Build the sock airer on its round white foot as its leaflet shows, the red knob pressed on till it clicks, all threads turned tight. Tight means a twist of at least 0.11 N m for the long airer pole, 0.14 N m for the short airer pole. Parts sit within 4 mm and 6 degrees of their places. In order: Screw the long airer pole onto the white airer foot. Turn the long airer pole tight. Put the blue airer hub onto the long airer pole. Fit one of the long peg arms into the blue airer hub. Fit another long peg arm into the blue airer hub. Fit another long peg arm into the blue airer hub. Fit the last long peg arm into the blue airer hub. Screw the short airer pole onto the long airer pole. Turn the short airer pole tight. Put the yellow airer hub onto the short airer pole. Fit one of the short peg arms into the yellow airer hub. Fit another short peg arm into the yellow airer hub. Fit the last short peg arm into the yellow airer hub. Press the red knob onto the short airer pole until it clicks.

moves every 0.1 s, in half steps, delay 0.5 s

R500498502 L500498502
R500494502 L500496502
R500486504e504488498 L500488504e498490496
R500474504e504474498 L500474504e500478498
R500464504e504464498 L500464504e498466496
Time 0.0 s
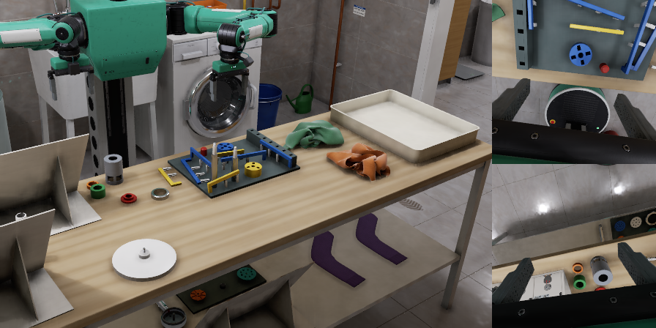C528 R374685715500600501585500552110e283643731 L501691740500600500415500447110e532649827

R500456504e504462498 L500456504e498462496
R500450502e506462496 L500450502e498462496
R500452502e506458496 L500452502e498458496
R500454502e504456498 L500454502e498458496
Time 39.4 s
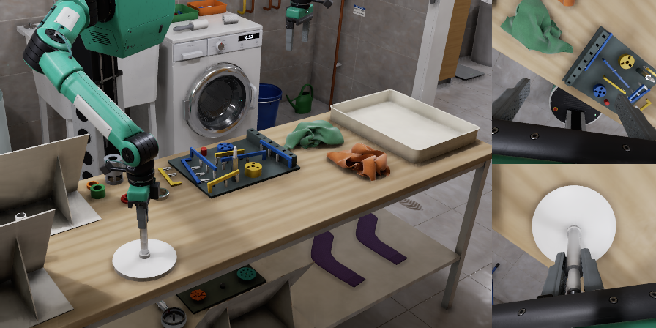C528 R446717581500600500506500600019e382618634 L556645746500600500449500414110e543603837

R498496504498454500500
R498498502498416500500
R500498502500398500500
R498496504500396500500e508506500
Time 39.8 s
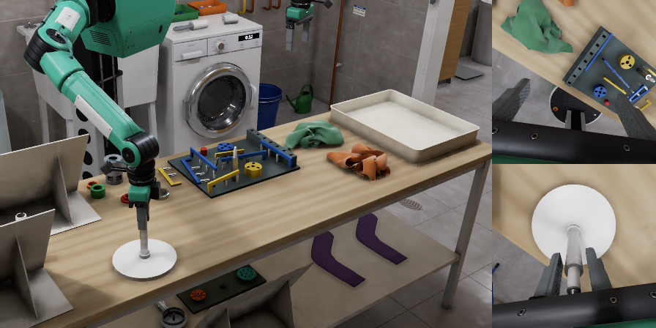C528 R447717581500600500506500600031e382619634 L556645746500600500449500414110e543603837

R498496504498396500500
R500496504498394500500
R498498504500396502500
R498496502500396500500
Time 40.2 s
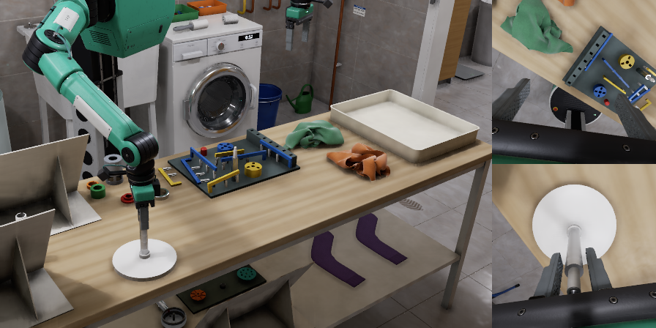C528 R447717581500600500445500583031e381620634 L556645746500600500449500414110e543603837

R500498502498396500500e510504500
R498498502498396500500
R500496504500394500500
R498496504500394500500
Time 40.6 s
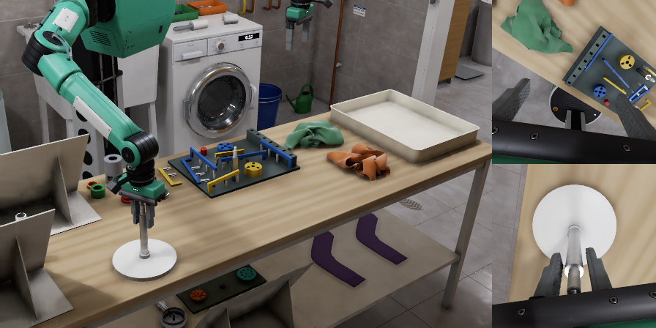C528 R446717581500600500404499527031e381621634 L556645746500600500449500414110e543603837

R500496502498396500500
R498498502498396500500
R498496504500396500500e510502500
R498496504500396500500
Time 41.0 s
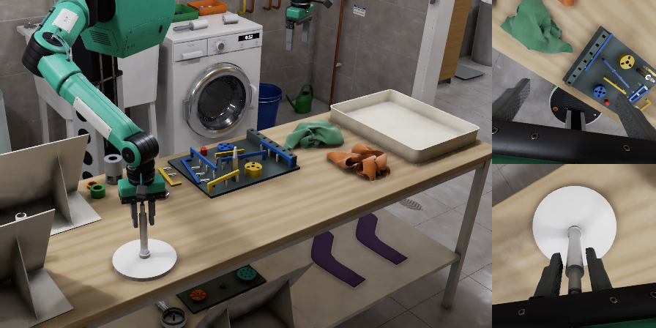C528 R447717581500600500414500449031e380621634 L556645746500600500449500414110e543603837

R500496502500394500500
R498498502500394500500
R500496502498396500500
R498496504498396500500
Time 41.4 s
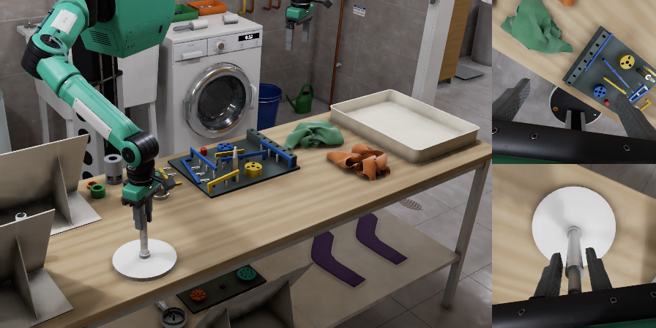C528 R447717581500600500487500401031e380622634 L556645746500600500449500414110e543602837

R498496504500396500500e510502500
R498498502500396500500
R502496502498396500500
R498498504498402500500
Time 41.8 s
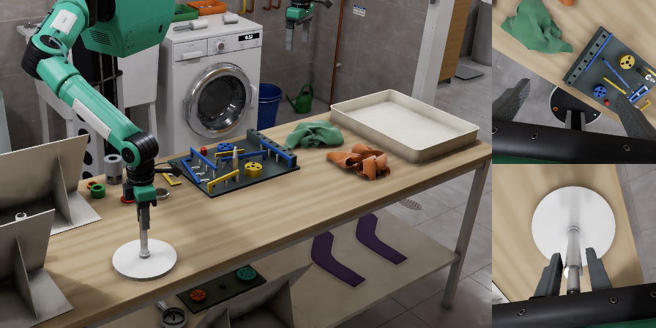C528 R447717581500600500555500417031e379623634 L556645746500600500449500414110e543602837

R498496504500440500500
R498496502500480502500
hold
R500496504500500500469
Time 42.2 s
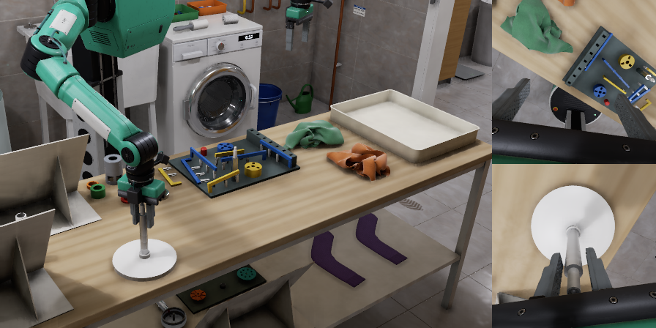C528 R447717581501600500600499492031e379624634 L556645746500600500449500414110e543603837

hold
hold
hold
R500498502500508500500
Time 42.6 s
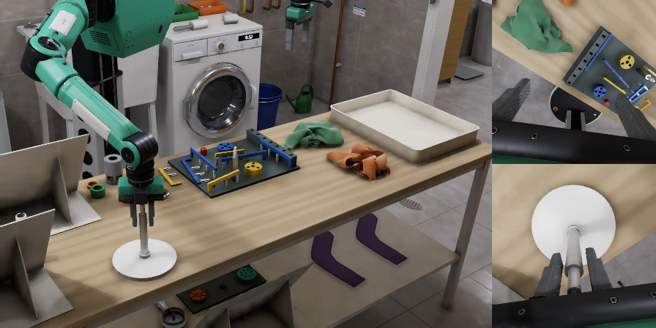C528 R447717581500600500600500510031e379624634 L556645746500600500449500414110e543602837

R500498502500544500500
R500498502500582500500
R500498502500600498500e510496500
R500498502500602498500
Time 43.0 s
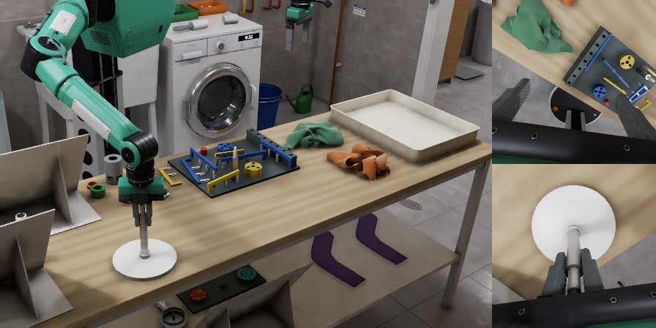C528 R447717581500600500600500509019e379624634 L556645746500600500449500414110e543603837

R500498502500602500500
R500498504500602498500
R500498504500600498500
R500498502500602498500e512496500
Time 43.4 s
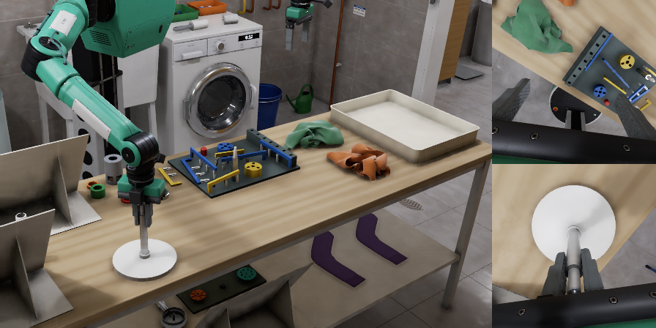C528 R447717581500600500586500449019e379623634 L556645746500600500449500414110e543602837

R500498502500602498500
R500498504500602498500
R500498504500602498500
R500498502500600498500
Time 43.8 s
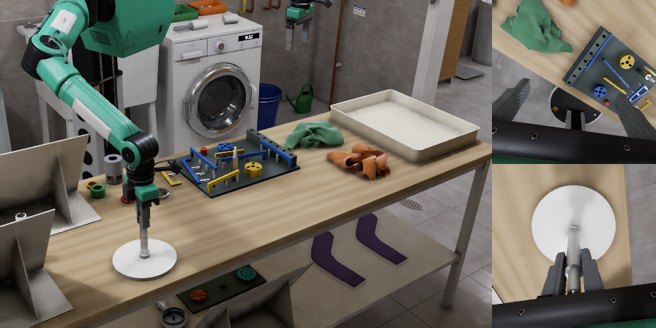C528 R447717581499600500534500406019e379623634 L556645746500600500449500414110e543603837

R500498504500602498500
R500498504500602498500e512494500
R500498504500602498500
R500498504500602498500
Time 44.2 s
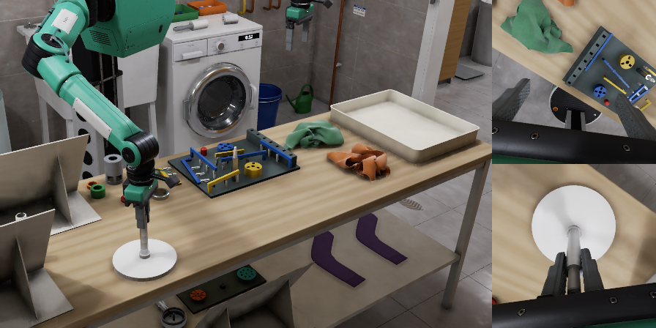C528 R446717581499600500449500414019e380622634 L556645746500600500449500414110e543602837

R500498504500602498500
R500498504500602498500
R500498504500600498500
R500498504500600498500e512496500
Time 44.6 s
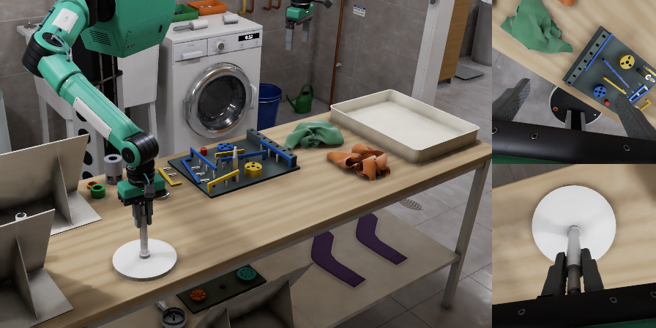C528 R446717581499600500406500466019e381621634 L556645746500600500449500414110e543602837

R500498504500602498500
R500498504500598498500
R500498502500582498500
R500498502500564498500
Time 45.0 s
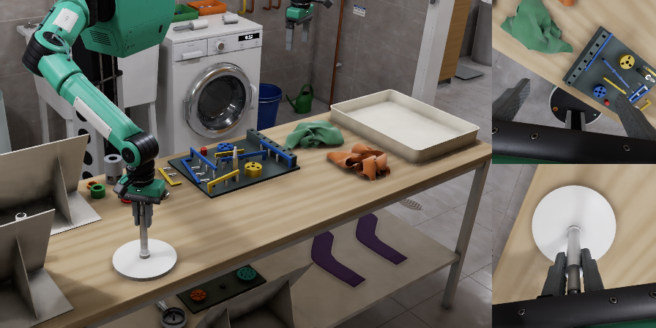C528 R446717581500600500409499542019e381620634 L556645746500600500449500414110e543602837

R500498504500552498500
R500498504500546498500
R500498502500542500500
R498498502500538500500
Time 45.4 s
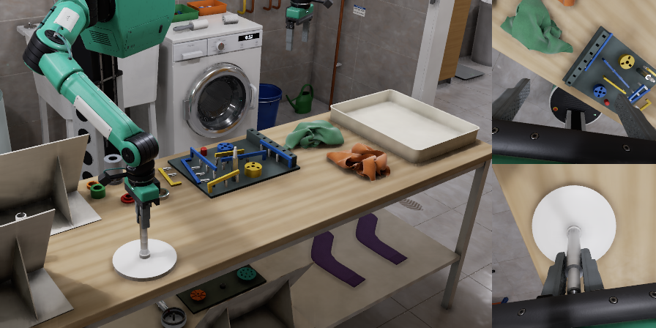C528 R446717581500600500465500594019e382619634 L556645746500600500449500414110e543603837

R498496502500524500500
hold
hold
hold
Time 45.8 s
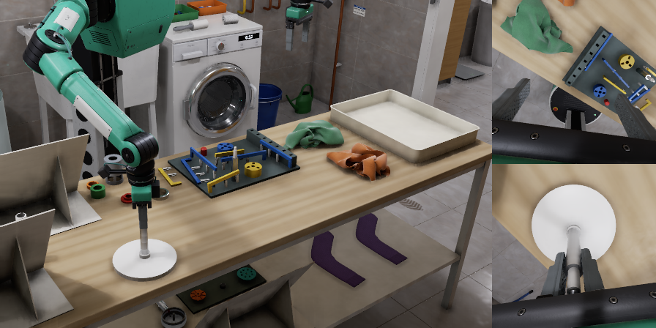C528 R447717581500600500494500600019e382619634 L556645746500600500449500414110e543603837

R498496502500502500517
hold
hold
hold
R500490504
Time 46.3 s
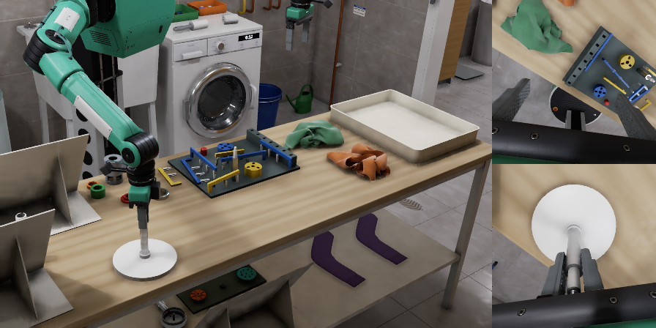C528 R447717581500600500504500600019e382619634 L556645746500600500449500414110e543603837

R498478504
R498458504e496480500
R498434504e490470498
R503418516498496500500e482466501
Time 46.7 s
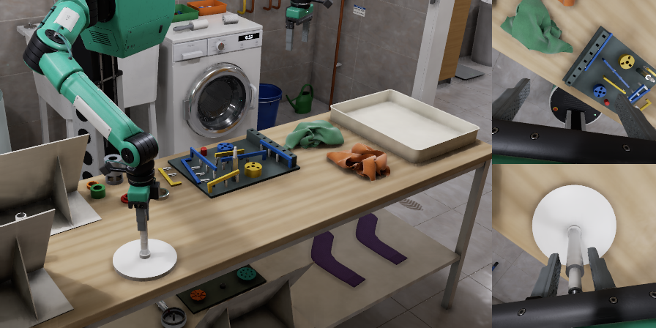C528 R447717581500600501505499600036e382619634 L556645746500600500449500414110e543603837

R509410536500488500500
R519426565500476500500
R528458597500466500500
R535484615500460502500
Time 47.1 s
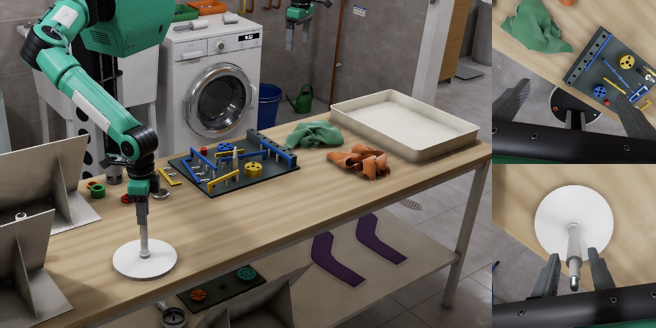C528 R447706582500600500504500600036e379615634 L556645746500600500449500414110e543602837

R537496619500454502500e510490500
R539504619500450500540e518490499
R537508619500446500500e524492499
R535510621502444502500
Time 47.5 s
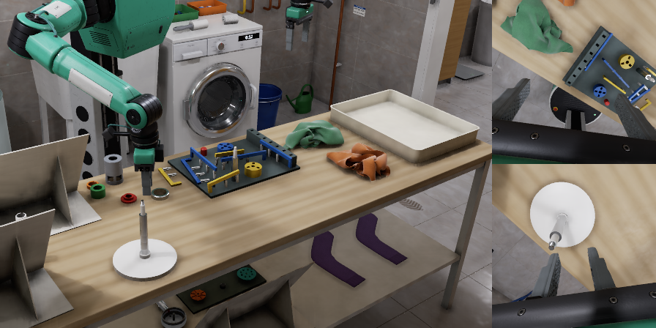C528 R452694598500600500484500599036e371608635 L556645746500600500449500414110e543603837

R537510619502442500500
R537512619500440500500
R535514617500438500500e562494502
R535516617502436500500
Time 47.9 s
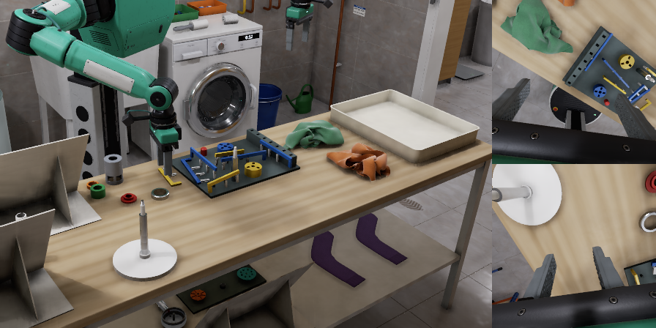C528 R461695624500600499446500584076e373606635 L556645746500600500449500414110e543603837

R537516617500436500500
R535518617500438500500
R535518617500438500500e591504516
R537520617500438500500e595504520
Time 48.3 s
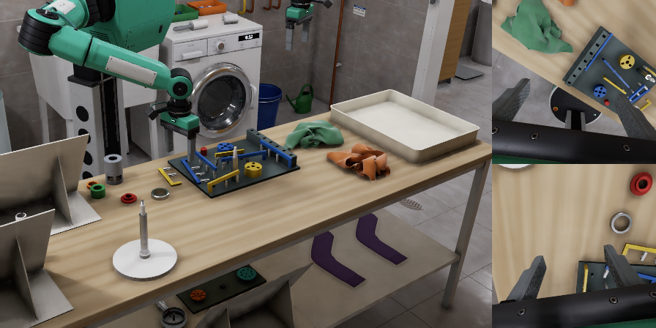C528 R468698647500600500417500556076e383606635 L556645746500600500449500414110e543602837

R537520617500438500500e601508528
R535524615502440500500e597512532
R535526615502442500500e602518542
R535526613500444500500e598522546
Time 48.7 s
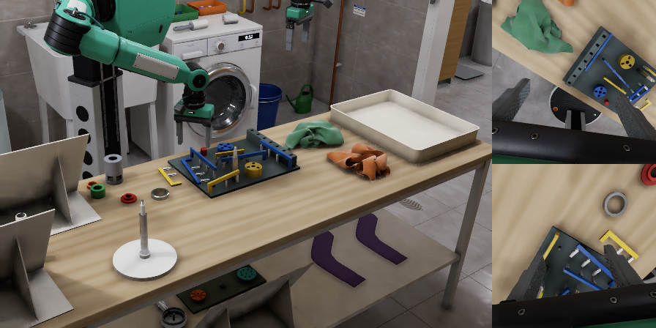C528 R476702672500600500400500510076e400606637 L556645746500600500449500414110e543603837

R535528613500448498500e598528556
R532534611500452498500e597530564
R532538609500454500500e593532568
R530540599500460500500e579536567
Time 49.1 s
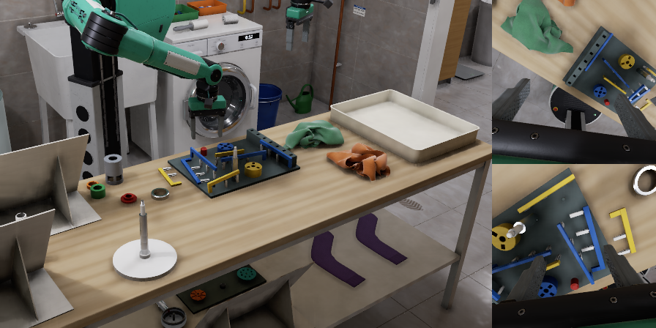C528 R485708698499600500407499463076e423608644 L556645746500600500449500414110e543602837

R523540581502470498500e560540560
R514538555502480498500
R507534530500486498500
R502526512500492500500
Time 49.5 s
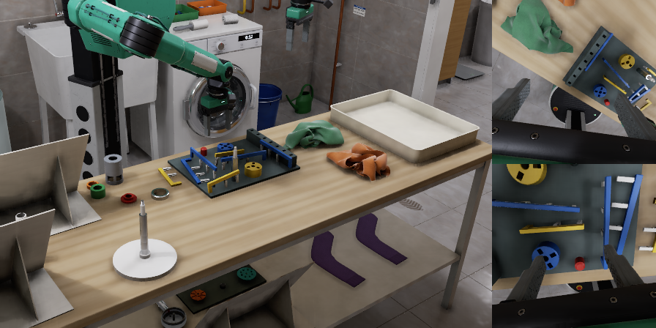C528 R494717725499600500431499428076e445614658 L556645746500600500449500414110e543603837

R500510504
hold
hold
hold
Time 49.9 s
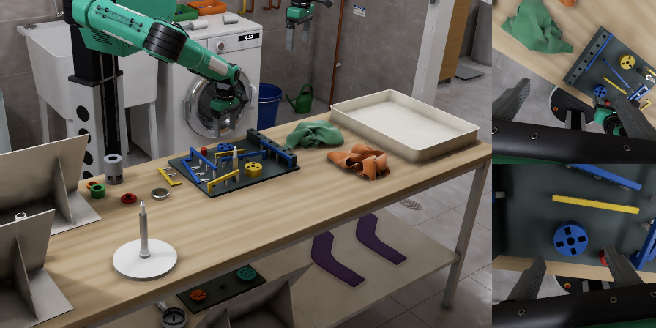C528 R497725736500600500442500418076e455622668 L556645746500600500449500414110e543602837

hold
R496498498
R496498496
hold
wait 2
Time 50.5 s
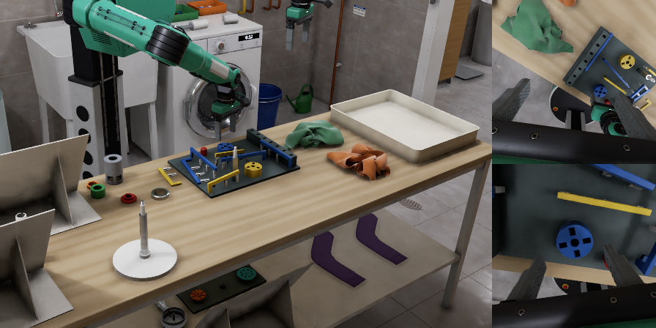C528 R497726736499600500443500418076e455623669 L556645746500600500449500414110e543602837

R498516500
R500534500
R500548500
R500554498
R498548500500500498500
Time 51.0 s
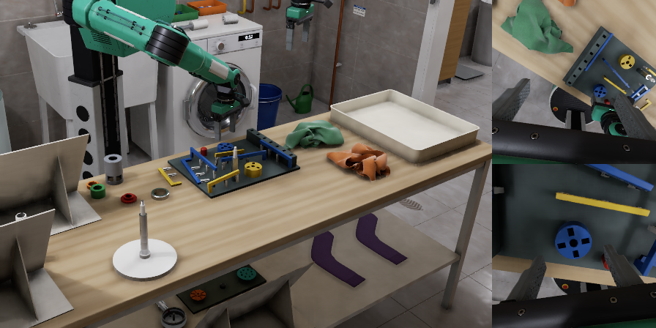C528 R497726736500600500442500418076e455623668 L556645746500600500449500414110e543602837

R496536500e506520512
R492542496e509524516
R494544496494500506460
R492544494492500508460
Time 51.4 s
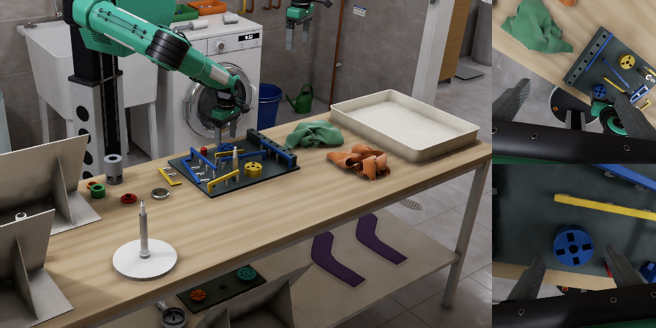C528 R497735736499600500442500418076e455630670 L556645746500600500449500414110e543602837

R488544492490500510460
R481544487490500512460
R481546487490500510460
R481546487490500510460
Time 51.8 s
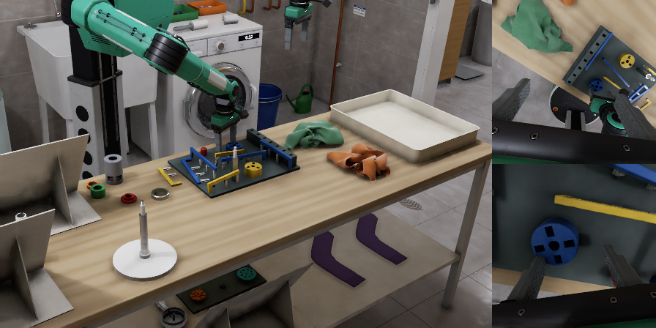C528 R499737737505600504443506418069e455630669 L555645746500600500449500414110e543602837

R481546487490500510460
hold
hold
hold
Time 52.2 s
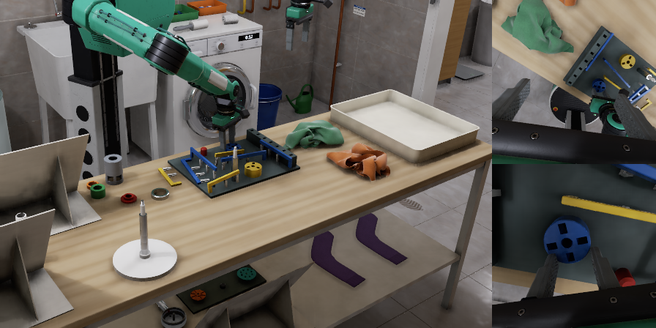C528 R500737737505600504443506418043e455631670 L556645747500600500449500414110e543603837

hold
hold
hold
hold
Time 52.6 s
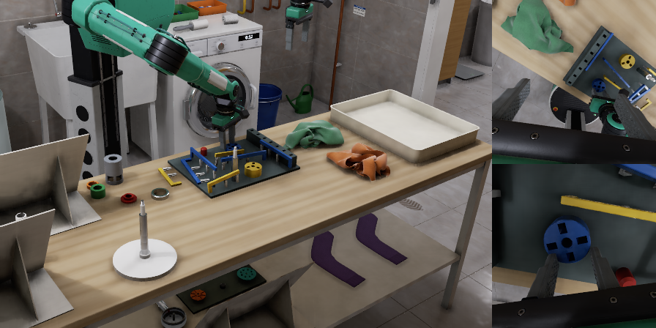C528 R500737737505600504442506419042e455631670 L556645747500600500449500414110e543603837

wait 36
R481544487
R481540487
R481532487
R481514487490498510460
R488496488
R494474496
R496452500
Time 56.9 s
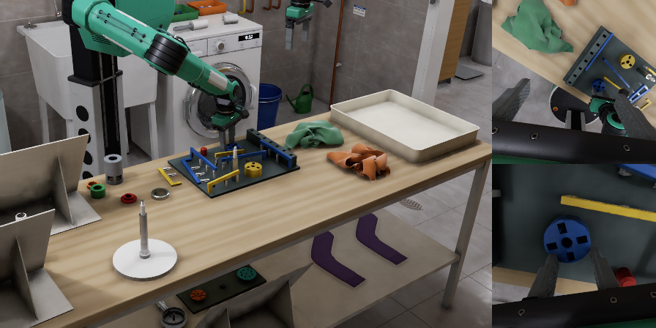C528 R499737737505600504442506419040e455631670 L556645747500600500449500414110e543603837

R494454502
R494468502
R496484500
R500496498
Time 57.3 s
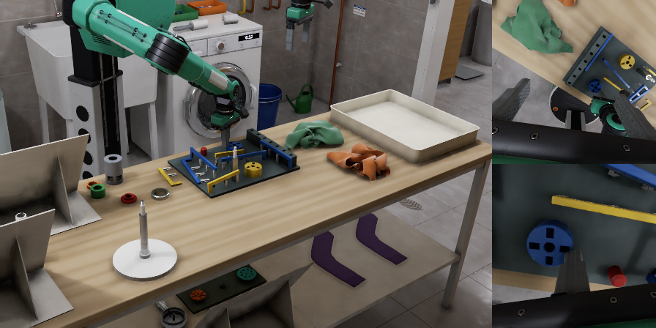C528 R498733735500600500442500418000e455628669 L557645746499600500449500414110e543603837

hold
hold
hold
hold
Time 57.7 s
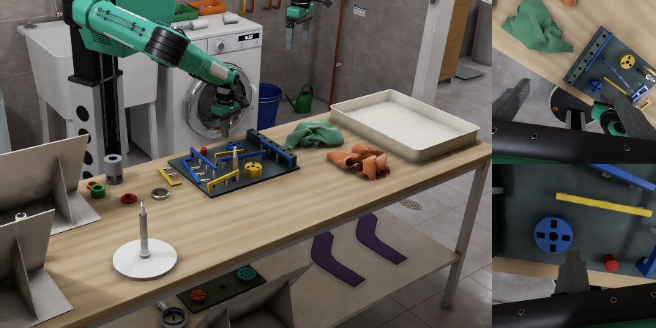C528 R497727736500600500443500418000e455624668 L556645746500600500449500414110e543602837

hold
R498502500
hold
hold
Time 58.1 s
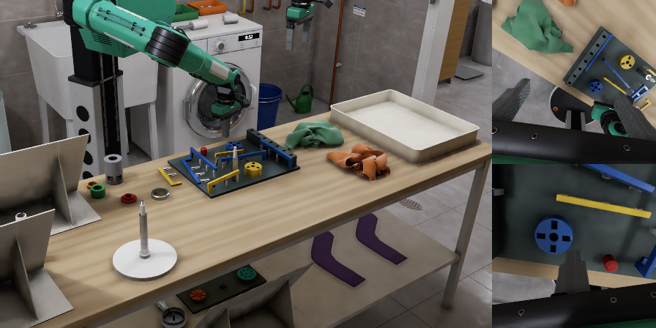C528 R498727736500600500442500418000e455623668 L556645746500600500449500414110e543602837

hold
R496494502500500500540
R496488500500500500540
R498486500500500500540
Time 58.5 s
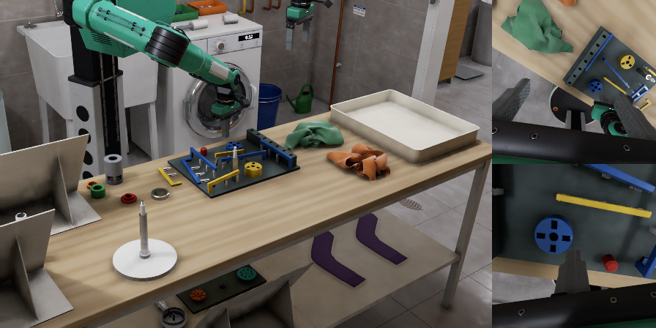C528 R498727736500600500442500418000e455624668 L556645746499600500449500414110e543602837

R498486500500500500540
R498490500500500500534
hold
hold
R506492504500496500500e506490506
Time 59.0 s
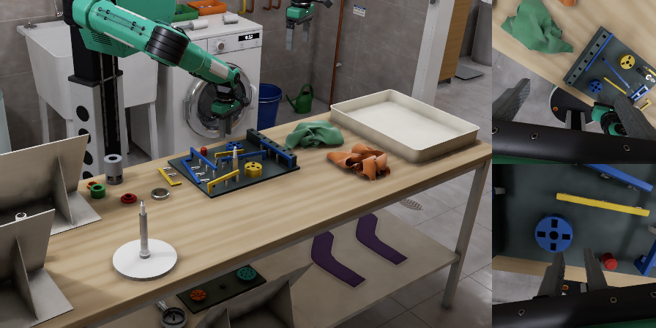C528 R497725736500600500443500418054e455623668 L556645746500600500449500414110e543602837

R516488507500490500500
R527498513500482500500
R533510515500478500497
R524516511500482500500
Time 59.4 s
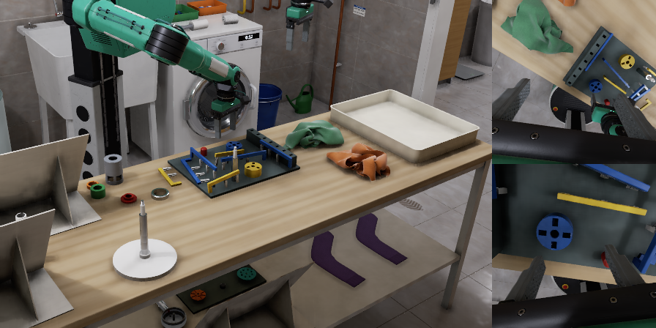C528 R498724736500600500443500418078e455622668 L556645746500600500449500414110e543602837

R512516506500490500500
R504510500500496498500
R498502500500498498500
hold
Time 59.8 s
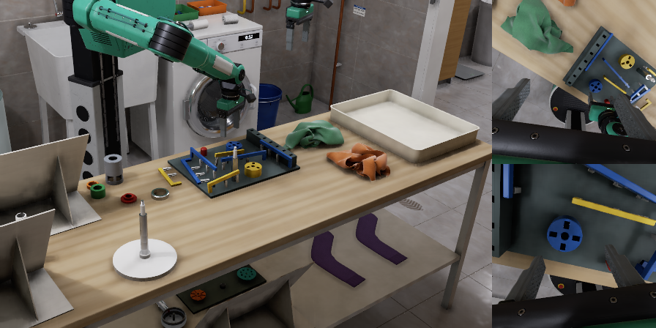C528 R504724738500600500455499411075e458622672 L556645746500600500449500414110e543602837

hold
R498514500
R500534500
R498548500
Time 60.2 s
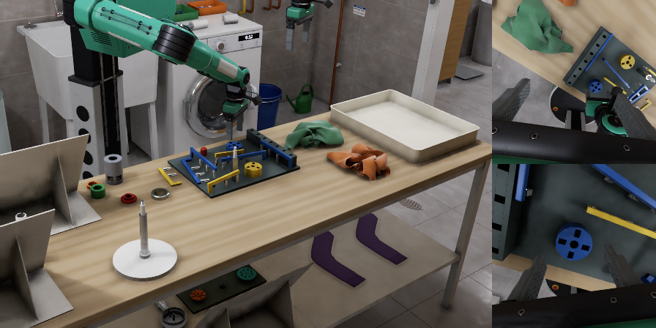C528 R505726739500600500458500409075e459623674 L556645746500600500449500414110e543602837

R498552498
R498548498
R498536500
R498522500
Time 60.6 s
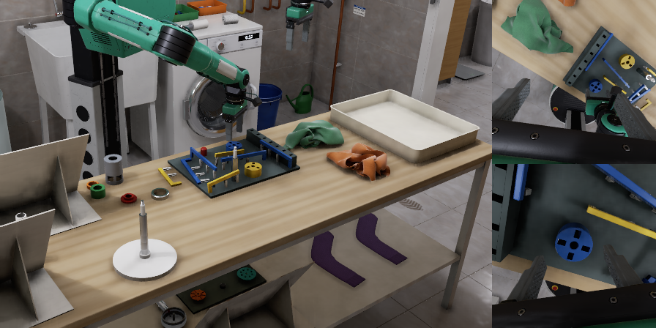C528 R506732739500600500458500409075e459626674 L556645746500600500449500414110e543602837

R496512500
R498504500
hold
hold
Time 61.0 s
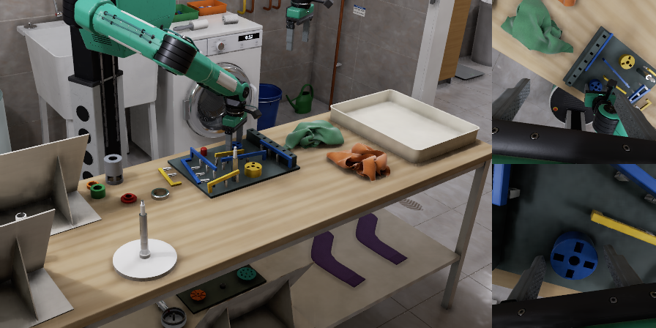C528 R505741739500600500458500409075e460633677 L556645746499600500449500414110e543602837

R498498500500500500460
R498498500500500500460
R498498500500500500460
hold
hold
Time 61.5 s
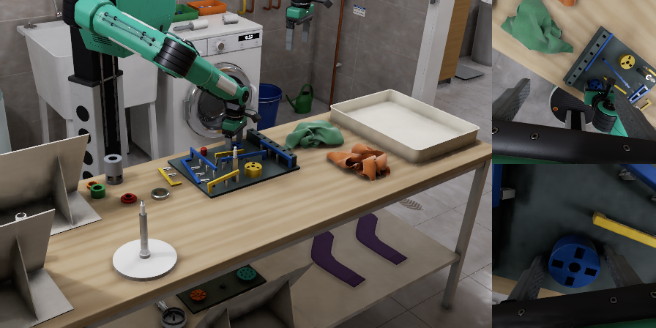C528 R505743739500600500458499409075e460635677 L556645746499600500449500414110e543602837

hold
R496498498500500498460
R496498498500500498490
R498498500500500500490
R498492500500500500490
R498484500
R498472500e500480494
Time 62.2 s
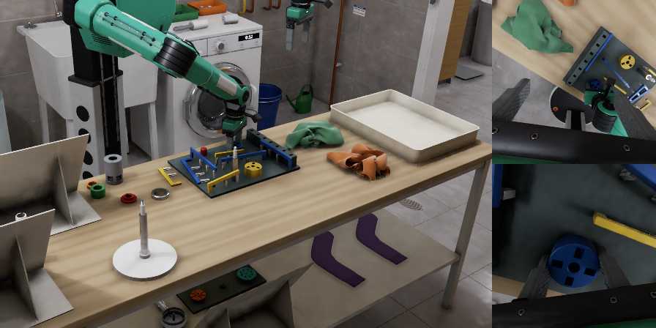C528 R505742739500600500458500409057e460635677 L556645746499600500449500414110e543602837

R496460500e502472494
R496450500e500470492
R498446500e498470490
R498456500e498474492
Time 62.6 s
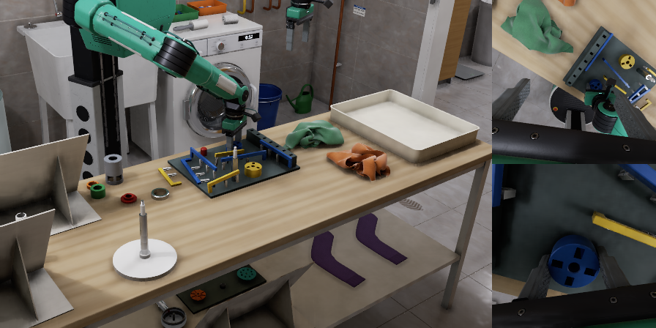C528 R505741739500600500458500409057e460633676 L556645746499600500449500414110e543602837

R496470500
R498482500
hold
hold
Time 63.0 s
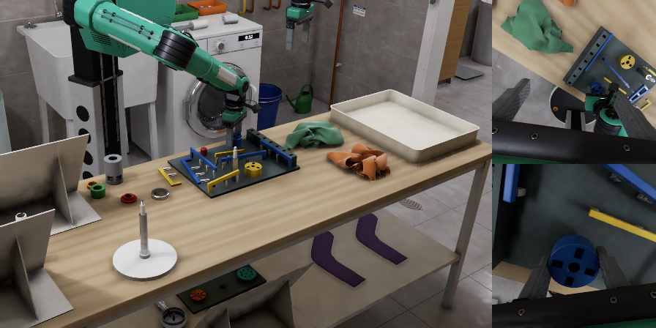C528 R505730739501600500458500409057e459626674 L556645746499600500449500414110e543602837

R494480490
R489462478
R482452453
R471450429
